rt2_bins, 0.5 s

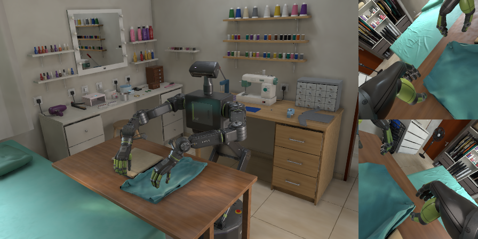R 684 -98 877, 9 7 -99, 89 43 11, 46, tips 15 16 125, 21 77 126, 4 78 126, -12 78 122, -27 80 109. L 666 136 879, 6 -8 -100, -90 42 -8, 46, tips 14 -16 125, 21 -77 126, 4 -78 125, -13 -78 122, -27 -81 110. Base. Camera 1533 998 1644, -72 -60 -34, -62 78 -5

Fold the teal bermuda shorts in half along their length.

0 131 130 130 131 139 82 131 128 128 128 128 128 128 128 128 128 128 128 128 128 128 128 143 128 130 125 135 176 131 128 128 128 128 128 128 128 128 128 128 128 128 128 128 128 128 128 128
